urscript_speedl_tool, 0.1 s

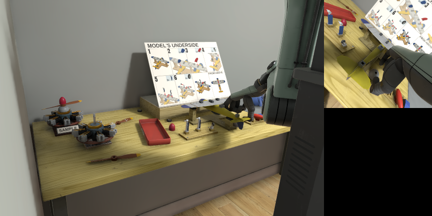R 332 367 987, -4 100 2, -69 -4 73, 30, tips 22 23 129, 22 90 130, 8 53 90, -13 48 80. Camera 1196, 1 31 95, 100 -2 0

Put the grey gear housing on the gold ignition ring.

speedl(in_tool([-0.012, -0.005, 0.051, 0.02, -0.08, 0.00]), a=5)
rq_move(190)
set_thumb([0.000, 0.000, 0.000])
set_index([0.000, 0.000, 0.000])
set_middle([0.000, 0.000, 0.000])
set_ring([0.000, 0.000, 0.000])
